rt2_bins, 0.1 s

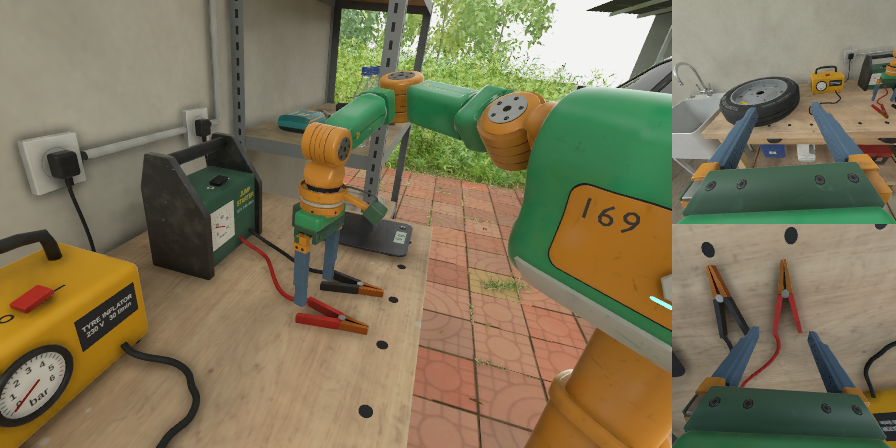R 255 -320 60, 0 -1 -100, 85 53 0, 72. L 251 326 338, 78 -60 -16, -61 -79 -5, 80. Camera 478 97 404, -46 -77 -44, -88 47 9

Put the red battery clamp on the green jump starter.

0 130 127 122 128 128 130 25 128 128 128 128 128 128 0
